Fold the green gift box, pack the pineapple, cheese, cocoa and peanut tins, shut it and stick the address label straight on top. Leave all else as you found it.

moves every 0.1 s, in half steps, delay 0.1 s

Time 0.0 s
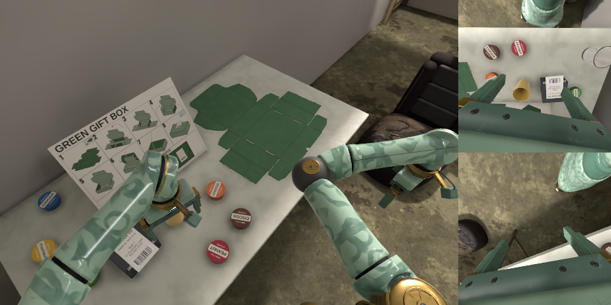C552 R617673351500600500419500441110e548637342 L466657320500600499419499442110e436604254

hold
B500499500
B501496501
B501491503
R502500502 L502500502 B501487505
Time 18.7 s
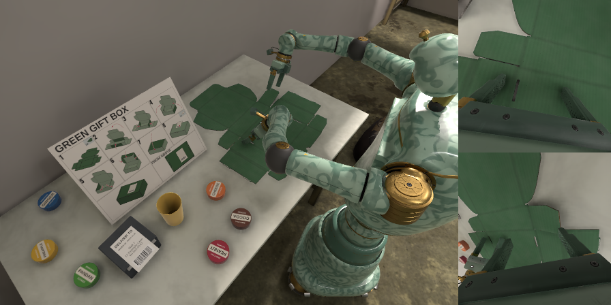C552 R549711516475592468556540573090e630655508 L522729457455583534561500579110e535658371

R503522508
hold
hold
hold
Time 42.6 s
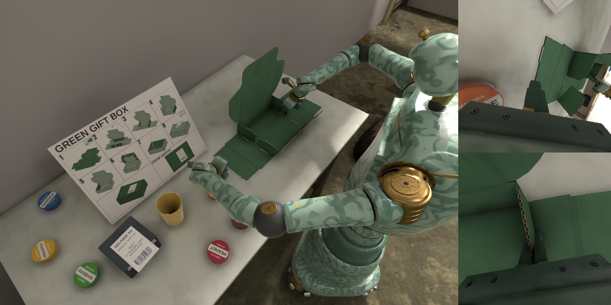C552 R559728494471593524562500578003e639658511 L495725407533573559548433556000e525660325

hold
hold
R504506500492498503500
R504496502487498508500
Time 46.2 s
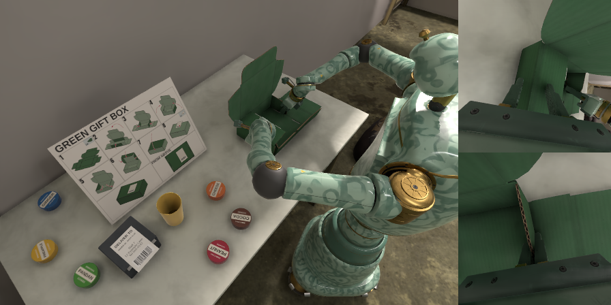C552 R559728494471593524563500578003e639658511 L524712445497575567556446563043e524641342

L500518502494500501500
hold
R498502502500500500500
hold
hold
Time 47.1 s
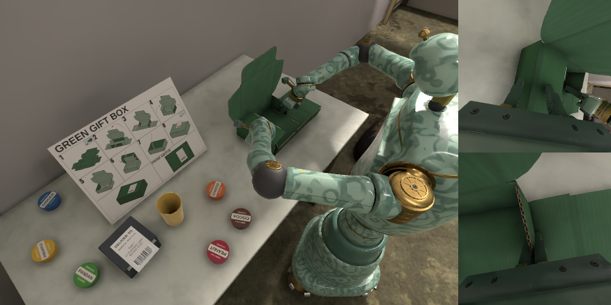C552 R559728494471593524563500578003e639658511 L524712445497575567556446563041e524641342

hold
hold
R498500500500500500527 L500516502494498503500
R500496500500494498540 L500514502496498504500
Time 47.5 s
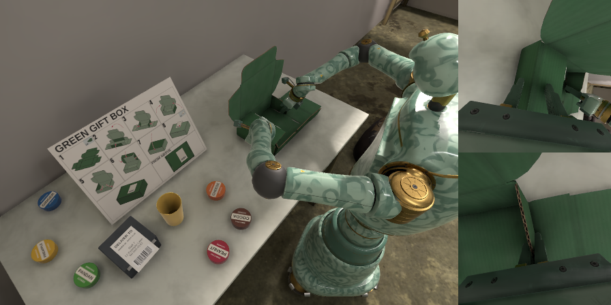C552 R559728494471593524563500578008e639658511 L524712445497575567556446563041e524641342

R507472495497468494537
R515444488499444492500
R516422484499434494500
R516418484499432492500
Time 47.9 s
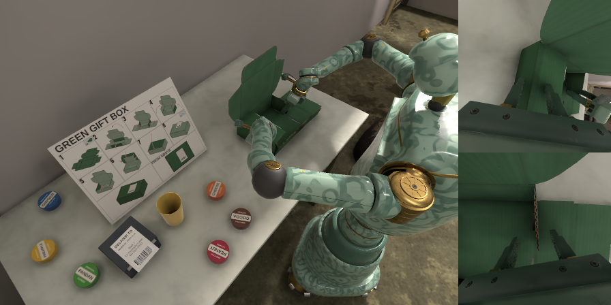C552 R561720492470594515539498592060e642654512 L525712446495574567557447563041e524641342

R518426478501432492500
R520440467501432492500
R524462451499434492500
R527482436499434492500
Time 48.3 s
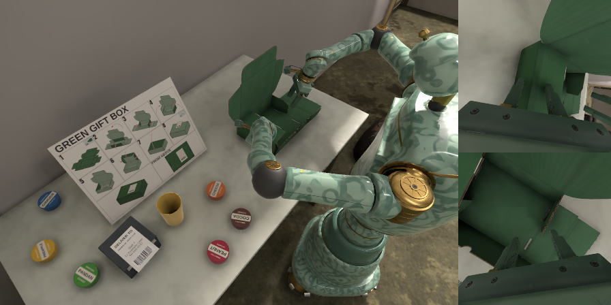C552 R565705486471596501490496599060e648645514 L525712446495574567557447563041e524641342

R532496426499434492500
R533504422499434492500
R535506417501434492500 L498514498
R531510424501438492500e469490494
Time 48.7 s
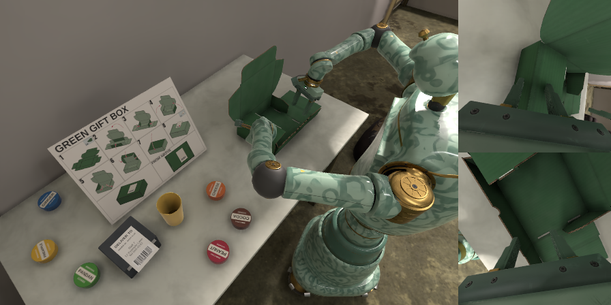C552 R572704472478597490448497585060e646643514 L525712446495574567557447563041e524641342

R517532454499462494500e475504495
R503556488e483522496
R496566504
R496562504500500500460
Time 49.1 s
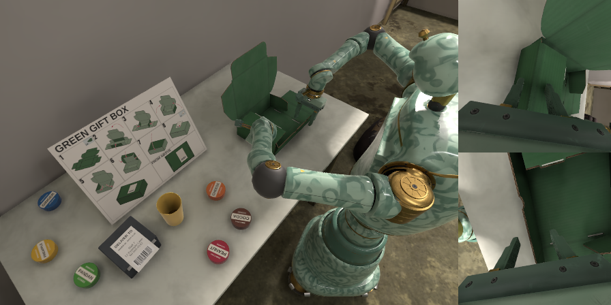C552 R576713462486598485425500567060e641644512 L525712446496574567557447563042e524642343

R495540505500500500460
R495516505500500500460
R495504505500500502472
R496504504
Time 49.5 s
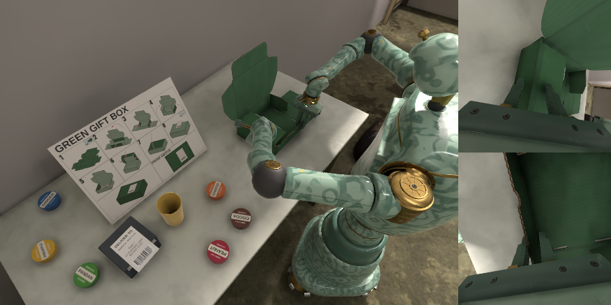C552 R575720463486598485425500566006e640649512 L525712446496574567557447563041e524642343

R496504504
R495506507
hold
hold
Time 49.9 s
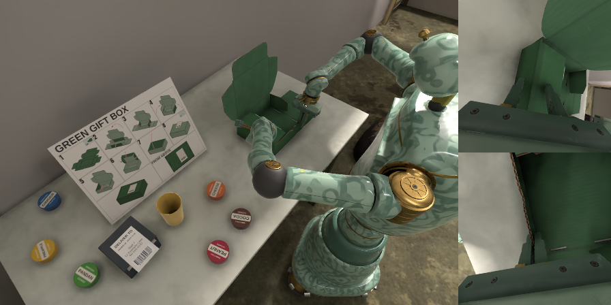C552 R574720463486598485425500566003e640649512 L525712446495574567557447563041e524642343

hold
L498524496487496512492
L498532498480494522500
L498528498484496516500
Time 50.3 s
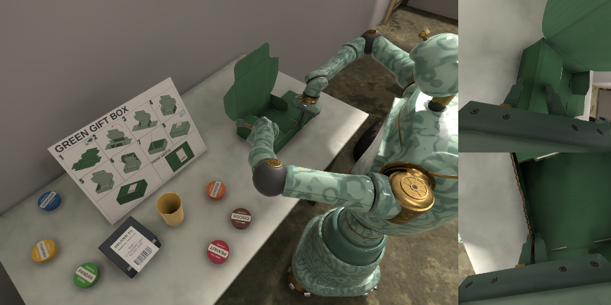C552 R574720463486598485425500566003e640649512 L525714446490576564559453566042e524641344

L498516498491498507500
R496506504
hold
R496506504500502500500
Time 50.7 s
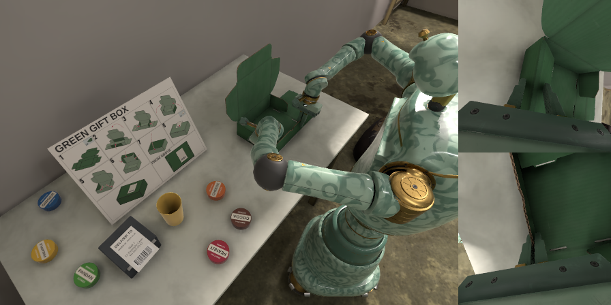C552 R574720463486598485425500566003e640649512 L525715446485578560561459568034e525641348

hold
hold
L492518499487496512495
L488526499479496525500
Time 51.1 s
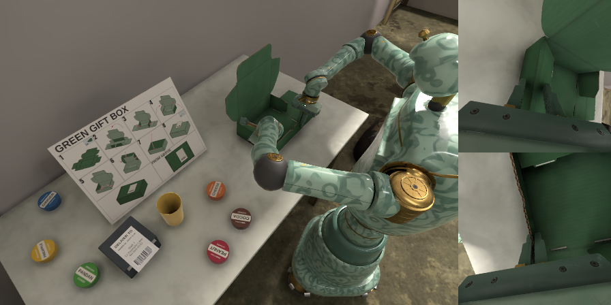C552 R574720463486598484425500566003e639649512 L525715446485579560561460569031e525641348

L490530499473496527500e519480562
L492530499469496528500e526476569
L492530497469498526500e530480571
L491528495469498526500
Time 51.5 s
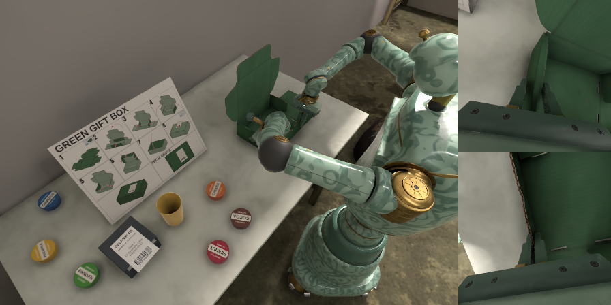C552 R574720464486598484425500566003e639649512 L524721446468584544565486574030e528637359

L493520493471498524500
L491514493474498521469
L489510491489498509500
L489508491502498496500
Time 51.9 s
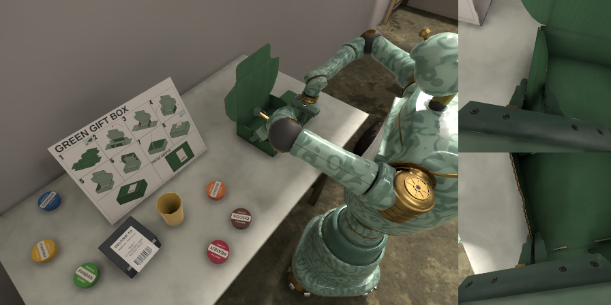C552 R574720464486598484425500566003e639649512 L524723446455584531566508574030e535633372

R500506502 L491508495509496489500
L496508498511496487500
L500508502507498493500
L502508504500500498500
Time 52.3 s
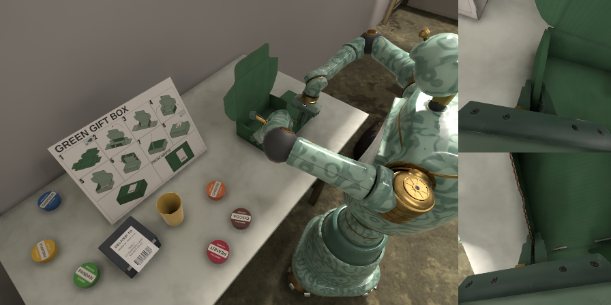C552 R574720464486598485425500566003e639649512 L523722446463584539565494576013e532635366

hold
hold
L502516502498500500497
L502524502496500502500
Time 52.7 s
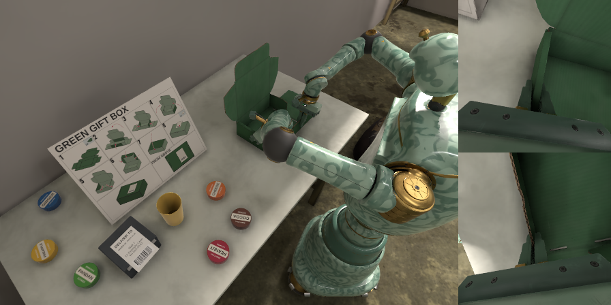C552 R574720464486598485425500566003e640649512 L523722446462584538565496576012e531635366

L500530500494500503500
L500532500494500501500
hold
L500530500
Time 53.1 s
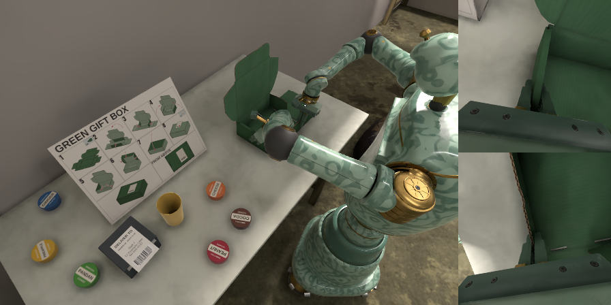C552 R574720464486598485425499566003e640649512 L523724446460584536566499575013e532636368

L500528500498500500507
hold
hold
L496528500
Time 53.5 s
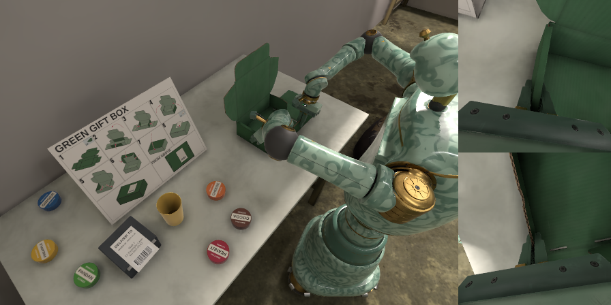C552 R574720464486598485425499566003e640649512 L523724446461585535566499575013e532636368

L494532501500498504500
L492534501
L490536501
L490536501
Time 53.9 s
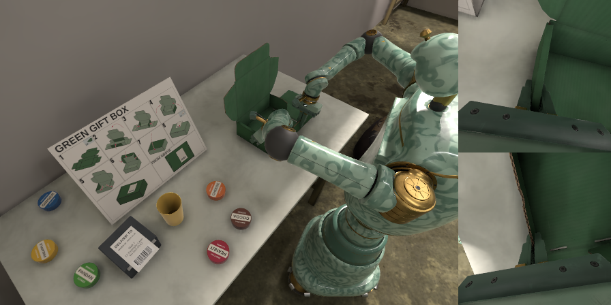C552 R574720464486598485425499566003e639649512 L524725446462586534566500575013e533637368

hold
L488534501
hold
L488530501503498506510
L490516499498498502505
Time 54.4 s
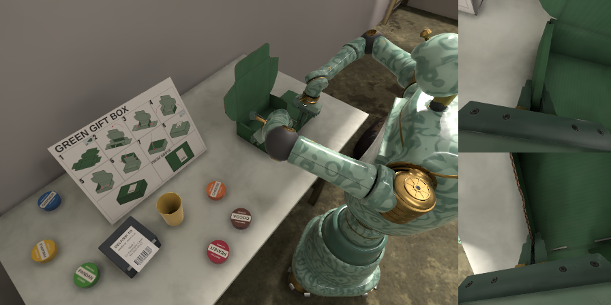C552 R574720464485598485425499566003e639649512 L524725445463587533566499575013e533637368

L492500499494498497500
L490502501487496493500
L492512503481498490482
L496512498485500494500e512500521
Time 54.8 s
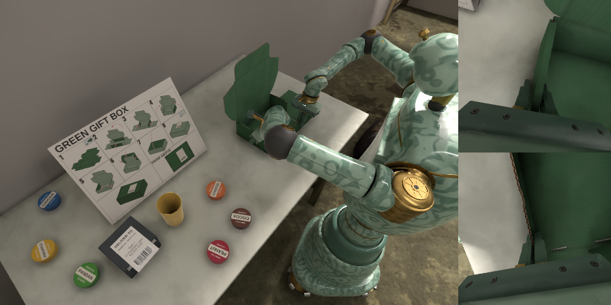C552 R574720464486598485425500566003e640649512 L523725445467590529566500576018e533637369

L495508495494498497500e505498509
L493506493498496498500
L491504491500498496500
L491504491502498496500
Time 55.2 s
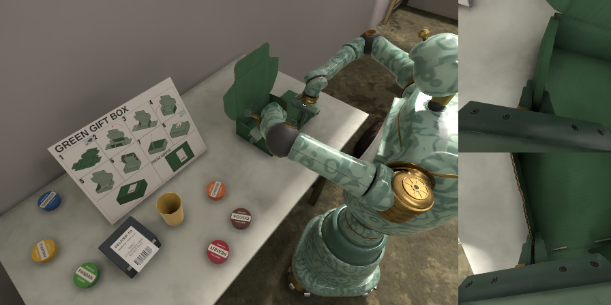C552 R573720464486598485425499566003e639649512 L523726446472593524566500575010e534636370

L491502491503498494500
L491502493503498494500
hold
hold
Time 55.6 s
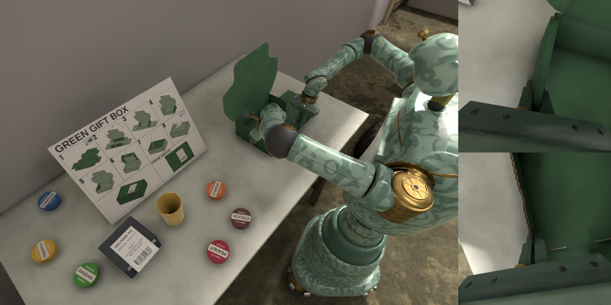C552 R573720464486598485425499566003e639649512 L523726445473593525565499576010e533636369

L493508495504500498507
L493514495504500500500
L494520497506498503500
L496524496504498504507
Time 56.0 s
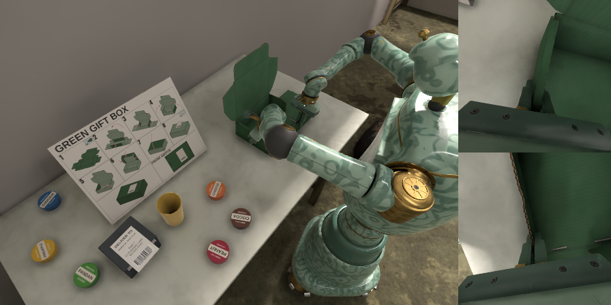C552 R573720464485598485425499566003e639649512 L523726445472592526565499576011e533637369

L496526496502500504500
L498528496503500506500
hold
hold
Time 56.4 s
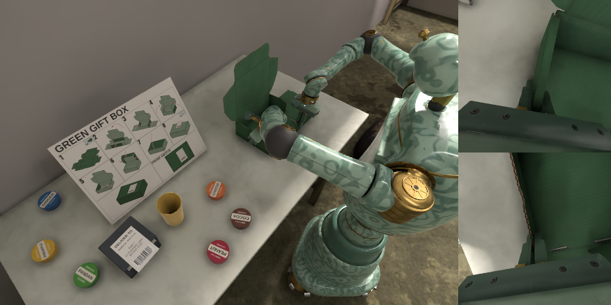C552 R573720464485598485425499566003e639649512 L523727445471592526565500576011e533638370

L496524496
hold
hold
R500500502500500500500
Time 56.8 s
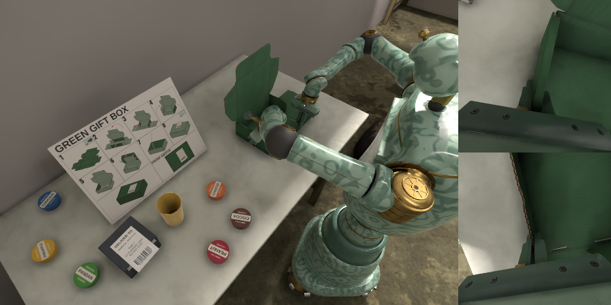C552 R573720464485598485425499566003e639649512 L523728445471592525565500576011e533638370

hold
hold
hold
R500500500
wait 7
R498500500500500500527 L494512499510500513510
R500498500 L492500501514500518507
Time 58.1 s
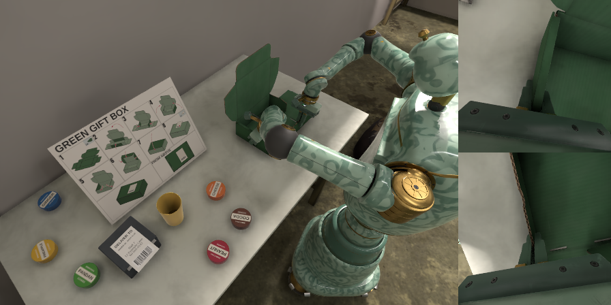C552 R573720464485598485425499566003e639649512 L523728445471592525565500576011e533638370

R504484500500502498500 L492490503516500520500
R508468499498504498500 L495486505516500518482
R508462499494516499500 L496490502512500515500
R504466500492528497500
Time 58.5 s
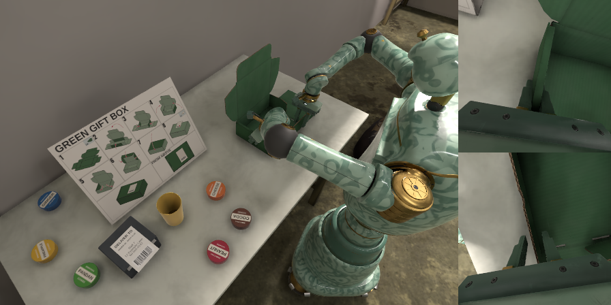C552 R574717464485598485426499567030e640648512 L522725446463587532565500576010e533635369

R498468502490532497500 L496504502
R496470500488534497500 L496506502
R500472500490534499500 L496508502
R502472502490534499500
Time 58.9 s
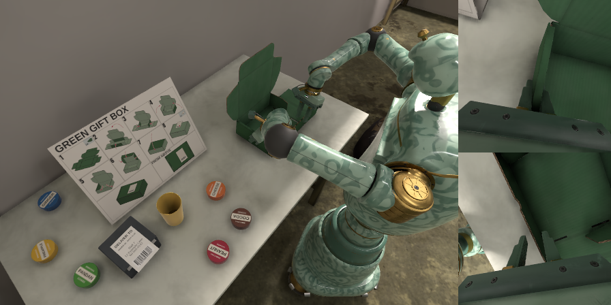C552 R574710464483597482440505580030e644646513 L522724446461586533565500576010e533635369

R502478504490534497500 L492502499505498505500
R503484506490532497500 L487496495505496505500
R503490506490530499500 L481496492
R502496504488530499500 L479498488502496504500
